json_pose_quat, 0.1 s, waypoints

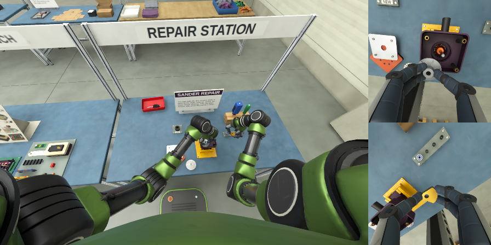R 470 -354 174, -1 -2 -100, -56 -83 2, 21, tips 0 -21 145, 12 18 146, -12 17 146. L 425 -166 175, 0 5 -100, 2 -100 -5, 11, tips 0 15 145, 12 -13 146, -12 -14 146. Base. Head -4 58. Camera 101 -6 944, 53 -4 -85, -7 -100 0
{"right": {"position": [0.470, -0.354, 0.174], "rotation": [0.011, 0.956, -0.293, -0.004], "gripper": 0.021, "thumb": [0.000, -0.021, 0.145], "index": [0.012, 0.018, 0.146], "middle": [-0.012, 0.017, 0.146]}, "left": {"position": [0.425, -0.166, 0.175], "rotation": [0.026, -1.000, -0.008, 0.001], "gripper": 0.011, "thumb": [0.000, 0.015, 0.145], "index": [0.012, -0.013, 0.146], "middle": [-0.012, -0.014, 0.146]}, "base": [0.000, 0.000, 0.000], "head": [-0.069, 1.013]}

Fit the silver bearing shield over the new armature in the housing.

{"right": {"position": [0.471, -0.354, 0.174], "rotation": [0.011, 0.954, -0.300, -0.004], "gripper": 0.007, "thumb": [0.000, -0.005, 0.139], "index": [0.012, 0.001, 0.140], "middle": [-0.012, 0.005, 0.141]}, "left": {"position": [0.453, -0.190, 0.171], "rotation": [0.023, -1.000, -0.008, -0.001], "gripper": 0.000, "thumb": [0.000, 0.005, 0.141], "index": [0.012, -0.006, 0.144], "middle": [-0.012, -0.005, 0.144]}, "head": [-0.080, 1.016]}
